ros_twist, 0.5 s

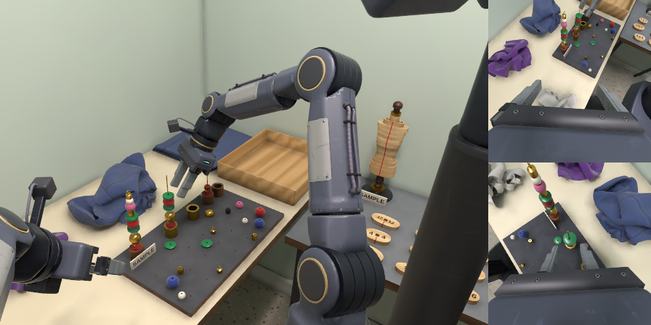R 495 -396 937, 33 38 -86, 77 -64 0, 41. L 441 -32 1028, 18 -63 -76, -96 -27 0, 110. Camera 35 284 1489, 33 -80 -51, -91 -40 3

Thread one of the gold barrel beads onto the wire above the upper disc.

right_twist: {linear: {x: -0.102, y: 0.078, z: -0.067}, angular: {x: 0.01, y: 0.00, z: 0.36}}
right_gripper: {position: 0.028}
left_twist: {linear: {x: -0.001, y: 0.000, z: 0.000}, angular: {x: 0.00, y: 0.00, z: 0.00}}
left_gripper: {position: 0.110}
